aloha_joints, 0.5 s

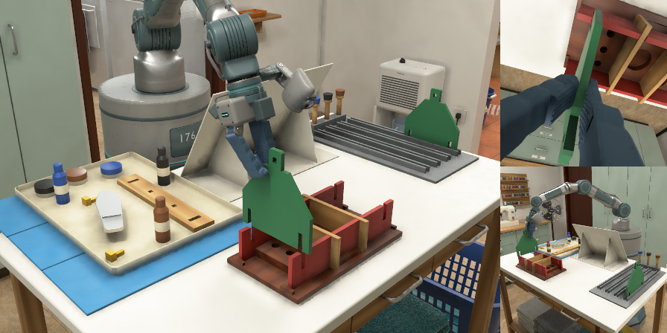R joints 26 55 55 11 53 -30, 764 -324 1069, 34 0 -94, 3 100 1, 8. Torso joints 264. Base. Camera 1408 -1034 1513, -63 66 -41, 72 69 -1
[0.462, 0.954, 0.956, 0.188, 0.921, -0.521, 0.09, 0.264, 0.000, 0.000, 0.000]

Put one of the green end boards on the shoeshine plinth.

[0.462, 0.980, 0.987, 0.197, 0.864, -0.535, 0.00, 0.264, 0.000, 0.000, 0.000]
